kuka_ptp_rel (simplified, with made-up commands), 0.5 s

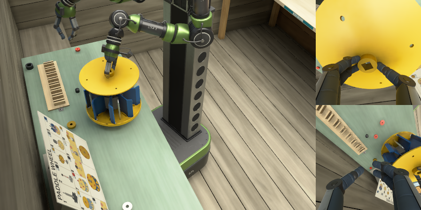R joints -6 -14 134 -23 -82 -121, 445 -201 332, 26 22 -94, -64 77 0, 19, tips 0 -18 146, 12 18 147, -12 18 147. L joints -36 -12 122 -35 -89 -104, 399 56 265, 12 -17 -98, 75 66 -2, 35, tips 0 26 145, 12 -26 146, -12 -26 147. Torso joints 816. Base. Camera 978 1082 1230, -45 -54 -71, -77 64 -1

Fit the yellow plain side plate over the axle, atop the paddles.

R: GRIP(18.6)
L: PTP_REL {A1 0.12, A2 -0.80, A3 -5.03, A4 -0.23, A5 4.83, A6 3.28}
L: GRIP(19.8)
